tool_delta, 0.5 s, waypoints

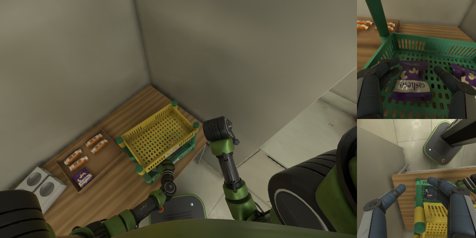R 175 703 295, 0 100 0, -67 0 -74, 44, tips 0 -31 146, 12 30 146, -12 30 147. L -136 926 286, -60 46 65, 74 0 68, 70, tips 0 44 145, 12 -42 147, -12 -43 147. Base. Camera 1021, 0 86 51, 100 0 0

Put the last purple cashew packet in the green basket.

R500500500500500500501t500499500i500500500m500500500 L535506464510549497501t500500500i500500500m500500500 B500500500
